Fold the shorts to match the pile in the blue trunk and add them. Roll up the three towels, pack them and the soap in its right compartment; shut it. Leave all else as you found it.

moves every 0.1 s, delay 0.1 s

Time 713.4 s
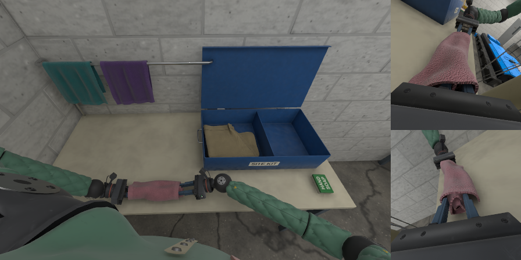C550 R481706327405531497505525597034e631658254 L434709323595531503511475404016e324580307 E520549

R516495499
R511497499
R504498499
hold
hold
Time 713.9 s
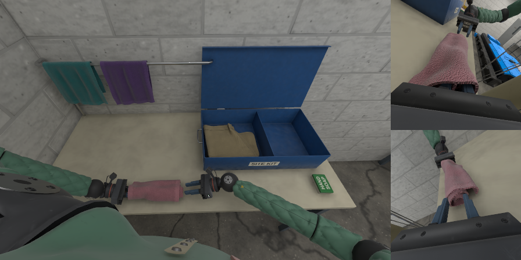C549 R488705327405531497505525597034e635657252 L434709324595531503511475404016e324580307 E520549

hold
hold
R502489498503499495500
R502480497506497489500e518470535
R502477498507497486500
R501482498506497485504
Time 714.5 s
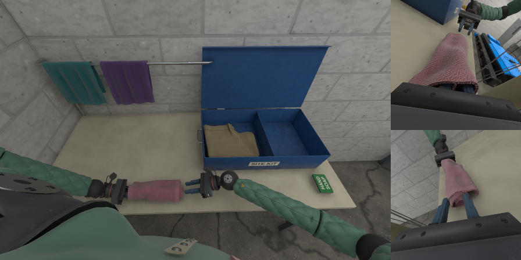C549 R488701327407538497505520598034e639651258 L434709324595531503511476404016e324580307 E520549

R497484498506497485500
R492485498505497485510
R488487497504497485500
R485488497504497484508
R484490497503497485500
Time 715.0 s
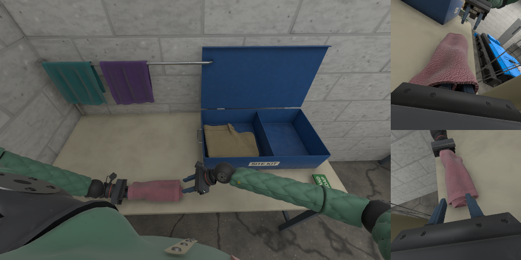C550 R485693326421561497504510599046e642636277 L434709323595531503511475404016e324580306 E520549

R482491497503497485506
R482493498503498485500
R481495498503498485506e468492536
R482497498502498485500
R482498497502498485506
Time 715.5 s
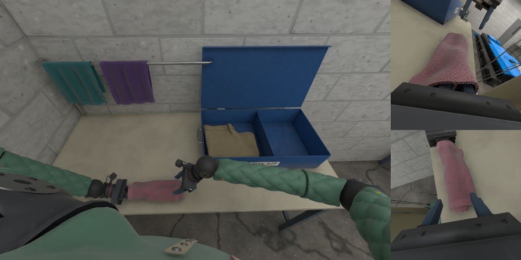C550 R476690326440580498502503600066e630633293 L434709323595531503511475404016e324580306 E520549

R481500497502498485500
R480501497501498485505
R479501496501498485500
R480502496501498485503
R480503496501499485500
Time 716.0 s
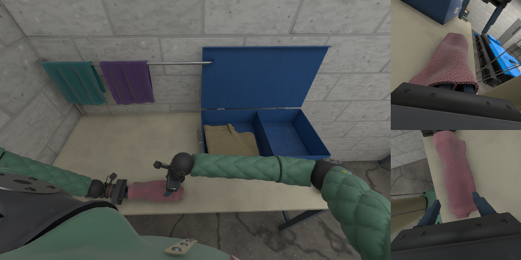C550 R466691325463593499499501600077e611629309 L435709323595531503511475404016e325580306 E520549

R480503497501499486500
R482506497501499486500
R483511497501499486500
R485518497501500486500
R488523497501500488500
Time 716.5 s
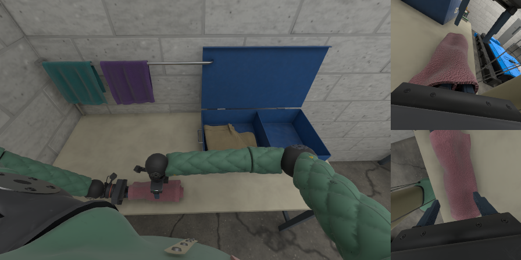C550 R456694324488599500497500600080e588626320 L435709323595531503511475404016e325580306 E520549

R494522498500500493500
R498518498500500497500
R501516499
R501515499
R501515499
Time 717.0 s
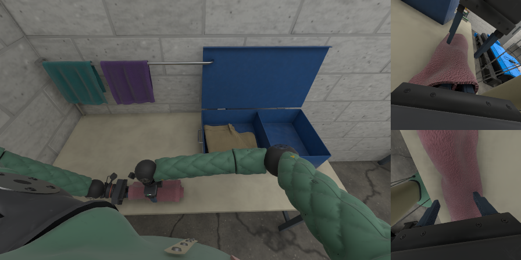C550 R453706323500600500497500600080e577628320 L435709323595531503511475404016e326580306 E520549

R500515498
R500516499
R500514499
R501508499
hold
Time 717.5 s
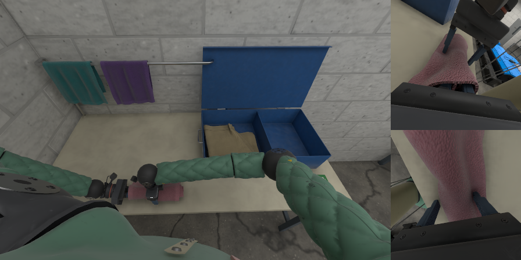C550 R452714323500600500497500600080e576632318 L435709323595531503511475404016e325580306 E520549

hold
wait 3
R500500499500500500497
hold
hold
hold
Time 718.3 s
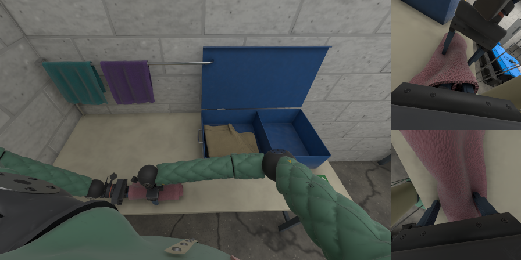C550 R452715324500600500497500600078e576632318 L435709323595531503511475404016e325580306 E520549

R501499498499500500497
hold
R501499499500500500497
hold
R501499498500500500497
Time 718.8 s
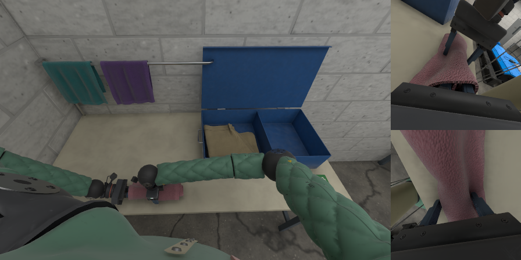C550 R453715323500600500497500600071e576632318 L435709323595531503511475404016e325580306 E520549

hold
R500500499500500500497
R500500499
R500499499500500500497
hold
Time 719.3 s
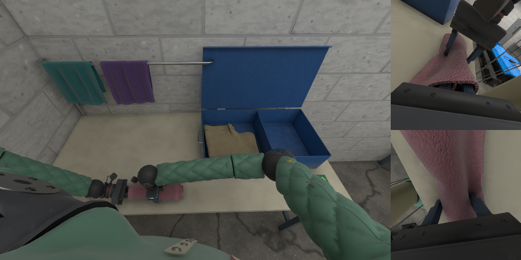C550 R452715323500600501497499600065e576632318 L435709323595531503511475404016e325580306 E520549

R501499499499500500497
hold
R501499498500500500497
hold
R500499498500500500497
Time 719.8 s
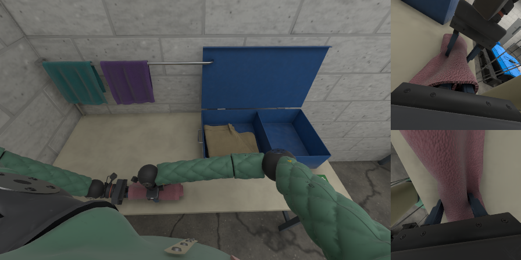C550 R453715323500600500497500600056e576632318 L435709323595531503511475404016e325580306 E520549

hold
R501499499500500500497
R501500499
R501500499500500500497
hold
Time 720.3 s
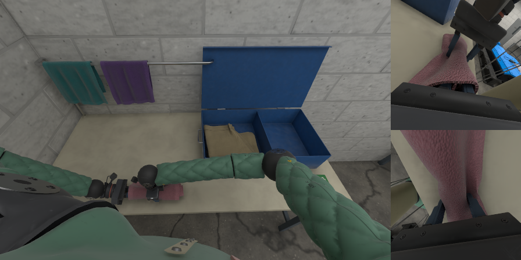C550 R453715323500600500497500600051e576632318 L435709323595531503511475404016e325580306 E520549

R501499499500500500497
hold
R500499499500501500497
hold
R500499498500500500497
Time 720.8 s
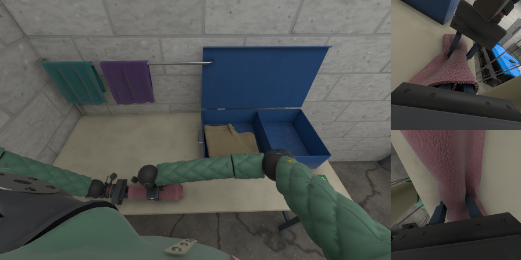C550 R453715324500600500497500600043e576632318 L435709323595531503511475404016e325580306 E520549

hold
R501499499500500500497
hold
R501500499500500500497
hold
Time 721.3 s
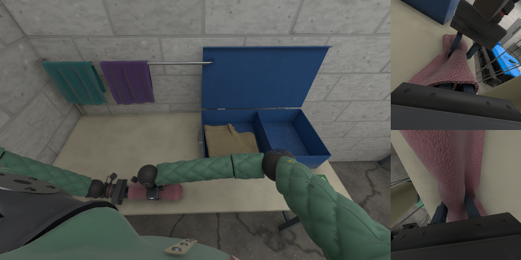C550 R453715323500600500497500600038e576632318 L435709323595531503511475404016e325580306 E520549

R501499499500500500497
R501499499
R501500499500500500497
hold
R501500498500500500497
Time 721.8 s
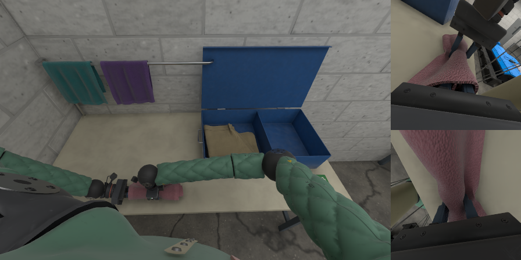C550 R453715324500600500497500600033e576632318 L435709323595531503511475404016e325580306 E520549

hold
hold
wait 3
L500499500500500500500
L500499502
L500500504500500500518
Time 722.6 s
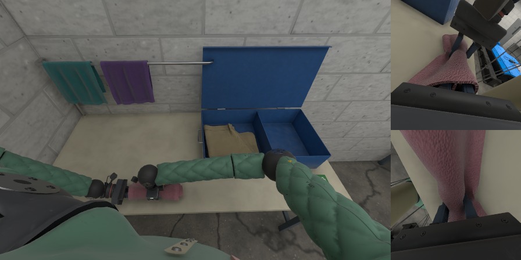C550 R453715323500600500497500600031e576632318 L435709323595531503511475404016e325580306 E520549

L499500504
L495499503
L488496500
L483495499
L481495498
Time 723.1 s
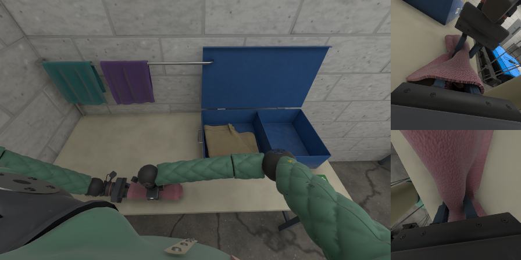C550 R453715323500600500497500600031e576632318 L433709325595531503511475404034e325580306 E520549

L481495498
L480495498
L481494498
L481494499
L481494498
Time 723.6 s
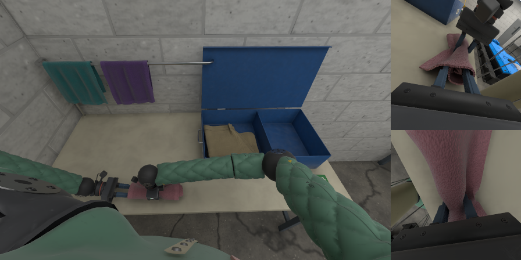C550 R453715323500600500497500600031e576632318 L423707325595531503511475404034e323574304 E520549

L481495498
L481495498
R500499499500500500497 L480495498
L486496498
L494497498
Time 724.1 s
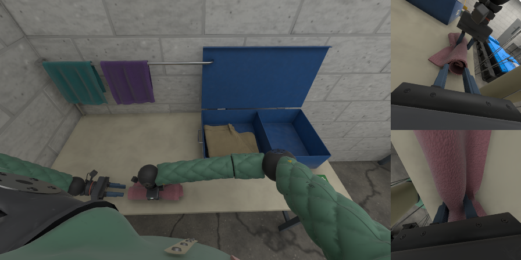C550 R453715323500600500497500600031e576632318 L412705324595531503511475404034e322569302 E520549

R501500499 L499498499
hold
hold
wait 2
R502487499
R503475499500501500500
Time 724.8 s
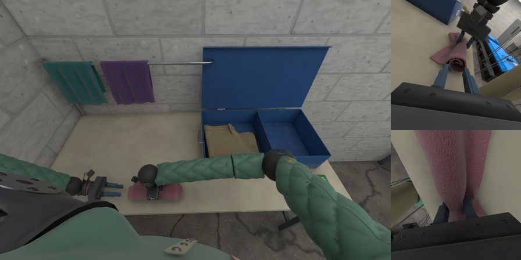C550 R453714323500600500497500600030e576632318 L410704324595531503511475404034e321568302 E520549

R504467499
R505465498500502500500
R507460500500503500500
R510459500500504500500
R513456500500505500500
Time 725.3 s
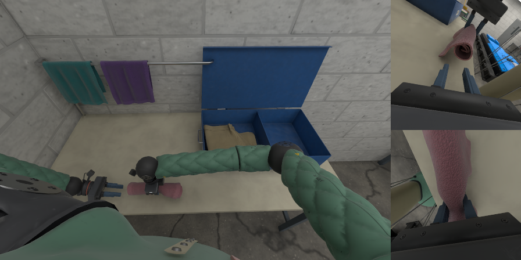C550 R455697324500600500500500600030e580626322 L410704324595531503511475404034e321568302 E520549

R515455501500505500500
R516454502500506500500
R519456503500507500500
R522460504500507500500
R525464506500507499500
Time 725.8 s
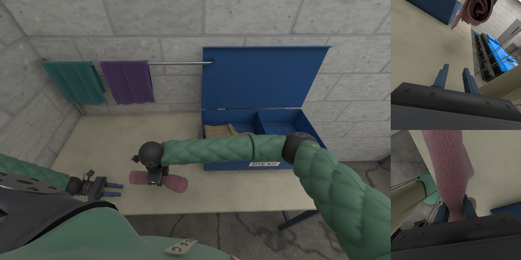C550 R463674325499600500511500599030e589617325 L410704324595531503511475404034e321568302 E520549

R530470509500508499500e524490499
R534475512500509500500
R538482515500510500500
R542485517500511500500
R543489518500511500500
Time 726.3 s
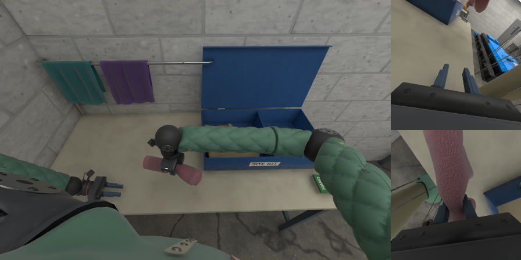C550 R480661332500600500526500597030e604610324 L410704324595531503511475404034e321568301 E520549

R544491518500510500500
R545491519500511499500
R546492519500511499500
R546492519500511500500
R546492519500511500500
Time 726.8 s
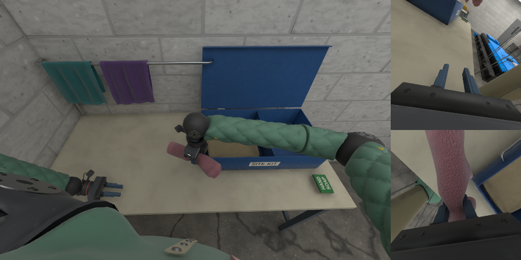C550 R503657342500600500544500590030e624606316 L410704324595531503511475404034e321568301 E520549

R546491520500511500500
R545491520500511500497
R545492519500511500500
R546492519500511500500
R546492519500511500500
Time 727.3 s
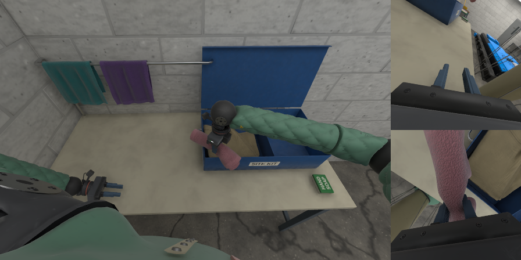C550 R526654353500600500561500579029e641601306 L409704324595531503511475404034e320568302 E520549

R546491520500511499500
R545492519500510499497
R546492520500511500500
R546494520501511500500
R546496520501511499500
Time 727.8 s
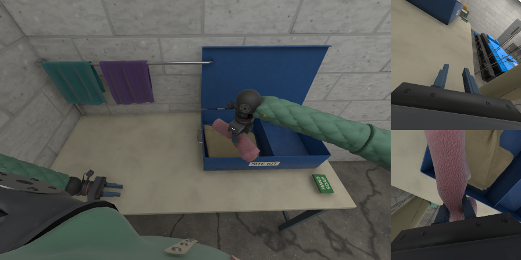C550 R549650364500600500575500566027e654596296 L409704324595531503511475404034e320568302 E520549

R545497519501511499500
R546498520501511499500
R545500520501511498500
R545501520501511498500
R545502520501511498500
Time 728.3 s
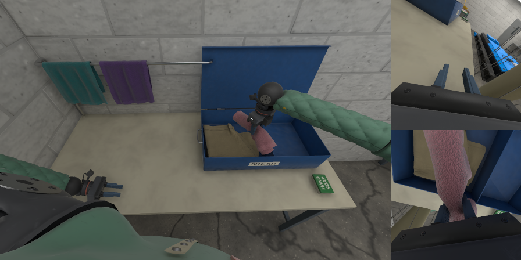C550 R572650375502600501587498550027e662593287 L409704324595531503511475404034e320568302 E520549

R545503521501511498500
R545503521501510498497
R545503520501510498500
R545503520501511498500
R545503520501511498500
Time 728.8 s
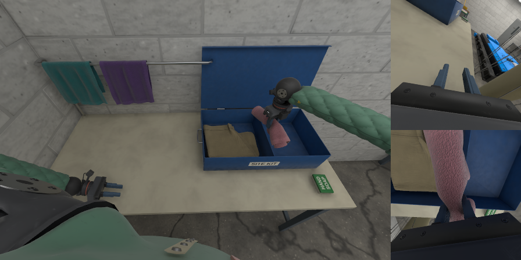C550 R595652386505600501594495533026e666591283 L409704324595531503511475404034e320568302 E520549

R546503520501511498500
R544503520501510498500
R543504519501510498500
R542506519501510498500
R540509517501509497500
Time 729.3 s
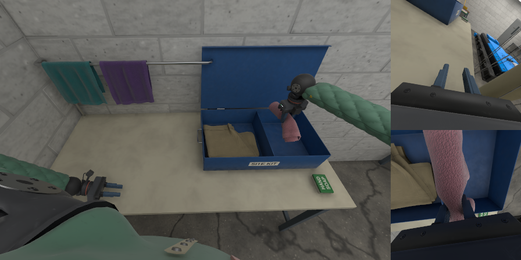C550 R618655397508600500599492515026e667590282 L409704324595531503511475404034e320568302 E520549

R537513515501507497500
R534518513501506496500
R531522511501504496500
R527526509501503496500
R524527507501502495497
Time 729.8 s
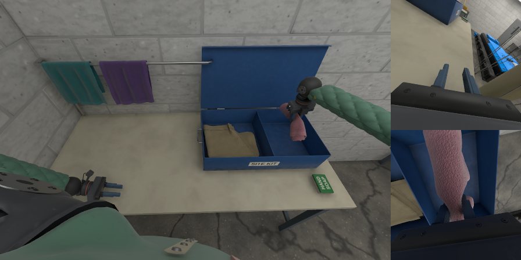C550 R635665405514599500599486504026e665591284 L409704324595531503511475404034e320568301 E520549

R514518503
hold
R501499499
hold
hold
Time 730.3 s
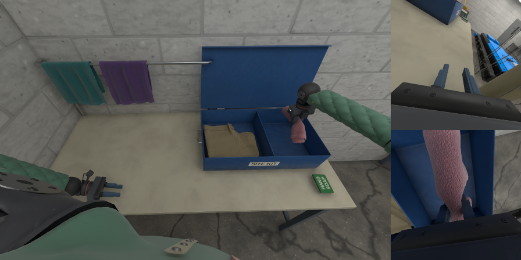C550 R640671407517599500598483503025e663593285 L409704324595531503511475404034e320568301 E520549

hold
hold
hold
hold
hold
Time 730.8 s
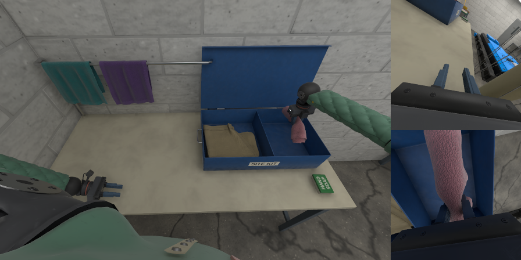C550 R640671407517599500598483503025e663594285 L409704324595531503511475404034e320568301 E520549

hold
hold
hold
hold
hold
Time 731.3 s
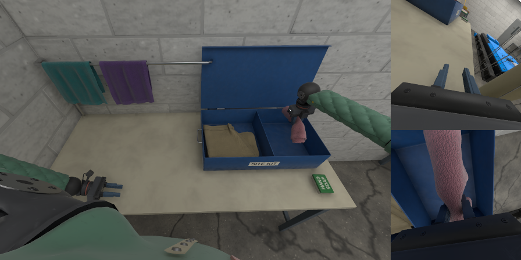C550 R640671407517599500598483503025e663594285 L409704324595531503511475404034e320568301 E520549

hold
hold
hold
hold
hold
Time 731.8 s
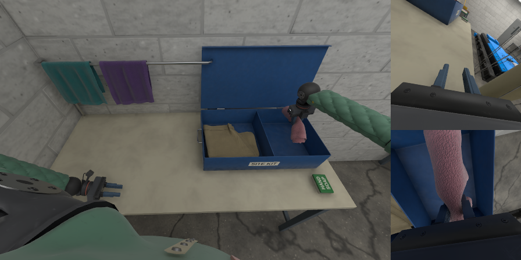C550 R640671407517599500598483503025e663594285 L409704324595531503511475404034e320568301 E520549

hold
hold
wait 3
R501508499500500499500
R502518500500500498500
R503524500
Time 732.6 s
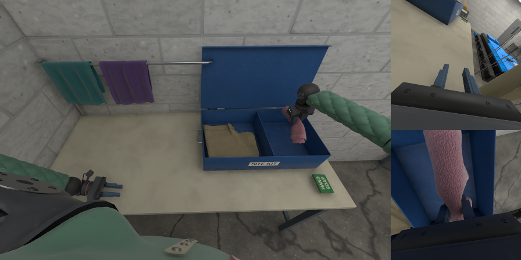C550 R640674407518598500598482503025e663594286 L409704324595531503511475404034e320568302 E520549

R504522501501500498500
R504522500501500498500
R502522500501500498500
R502523500500500497500
R503522500
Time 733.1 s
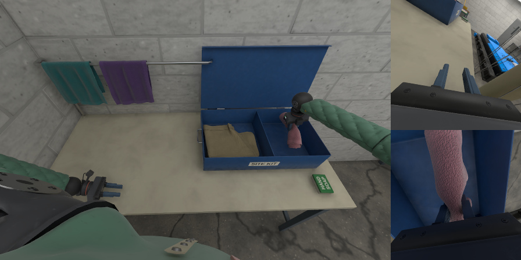C550 R642686408521598501598479503025e659599287 L409704324595531503511475404034e320568301 E520549

R504522500501501498500
R506522500501501497500
R507523500500500496500
R509522500500500496500
R512520499501500495500
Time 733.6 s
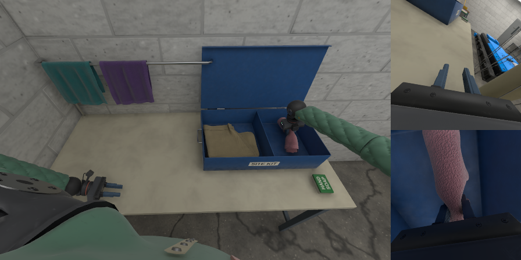C550 R644699409526597500597474503025e655604290 L409704324595531503511475404034e320568301 E520549

R514517499501500495500
R515515499500500496500
R517513499500500496500
R518510499501500496500
R519509499501500496500
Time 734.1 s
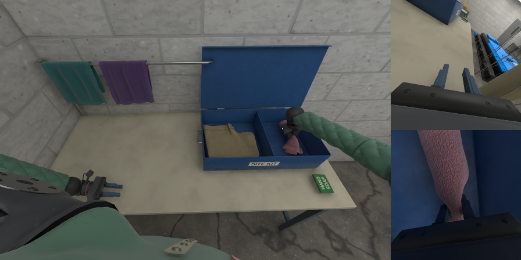C550 R652708409533594501594467503024e651607291 L409704324595531503511475404034e320568301 E520549

R520508499500500496500
R519507499500500497500
R513504499
hold
hold
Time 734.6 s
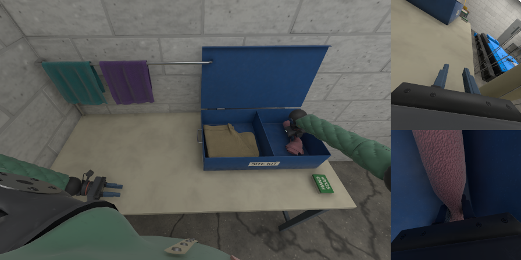C550 R660711409537593501593463503025e650609292 L409704324595531503511475404034e320568301 E520549

hold
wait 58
R501500498500500499505
hold
hold
R501500498500500499497
